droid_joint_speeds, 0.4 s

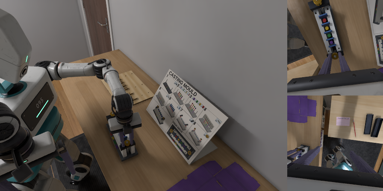R joints 144 62 -101 109 -52 115 -71, 320 -300 314, 0 0 -100, -82 -57 0, 128. L joints 96 3 -86 69 -86 96 -2, 497 -27 109, 0 0 -100, 93 37 0, 28. Torso joints 330. Base. Camera 599 -490 822, -4 74 -67, 100 6 0

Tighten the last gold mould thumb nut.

[0.00, 0.00, 0.00, 0.00, 0.00, 0.00, 0.00, 0.00, -0.02, -0.01, 0.03, 0.00, -0.03, 0.02, -2.09, 0.85, 0.000, 0.000, 0.000, 0.000]
